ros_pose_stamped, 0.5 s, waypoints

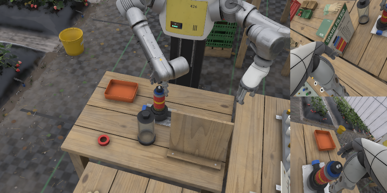R 551 -26 212, 0 -1 -100, -68 -74 1, 88, tips 10 -1 134, 26 103 135, 7 103 136, -11 43 71. L 592 364 350, -33 22 -92, -80 44 40, 104, tips 9 10 133, 26 -112 135, 6 -113 135, -11 -43 72. Base. Camera 1483 216 1186, -65 -22 -73, -30 95 -2
right_pose: {position: {x: 0.5505, y: -0.0262, z: 0.2123}, orientation: {x: 0.932, y: -0.362, z: 0.002, w: 0.004}}
right_gripper: {position: 0.0875}
right_thumb: {thumb_x: 0.0102, thumb_y: -0.0006, thumb_z: 0.1335}
right_index: {index_x: 0.0258, index_y: 0.1028, index_z: 0.1353}
right_middle: {middle_x: 0.0073, middle_y: 0.1035, middle_z: 0.1355}
right_ring: {ring_x: -0.0110, ring_y: 0.0431, ring_z: 0.0709}
left_pose: {position: {x: 0.5919, y: 0.3637, z: 0.3501}, orientation: {x: 0.495, y: -0.845, z: -0.181, w: 0.091}}
left_gripper: {position: 0.1037}
left_thumb: {thumb_x: 0.0087, thumb_y: 0.0101, thumb_z: 0.1330}
left_index: {index_x: 0.0259, index_y: -0.1124, index_z: 0.1349}
left_middle: {middle_x: 0.0065, middle_y: -0.1126, middle_z: 0.1353}
left_ring: {ring_x: -0.0112, ring_y: -0.0434, ring_z: 0.0720}
base: {forward: 0.0000, left: 0.0000, turn_left: 0.000}

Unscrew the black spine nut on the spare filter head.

right_pose: {position: {x: 0.5506, y: -0.0268, z: 0.2122}, orientation: {x: 0.781, y: -0.624, z: 0.000, w: 0.001}}
right_gripper: {position: 0.0874}
right_thumb: {thumb_x: 0.0103, thumb_y: -0.0009, thumb_z: 0.1335}
right_index: {index_x: 0.0256, index_y: 0.1029, index_z: 0.1353}
right_middle: {middle_x: 0.0074, middle_y: 0.1038, middle_z: 0.1355}
right_ring: {ring_x: -0.0110, ring_y: 0.0436, ring_z: 0.0706}
left_pose: {position: {x: 0.5914, y: 0.3634, z: 0.3503}, orientation: {x: 0.495, y: -0.845, z: -0.181, w: 0.091}}
left_thumb: {thumb_x: 0.0088, thumb_y: 0.0099, thumb_z: 0.1331}
left_ring: {ring_x: -0.0111, ring_y: -0.0434, ring_z: 0.0719}
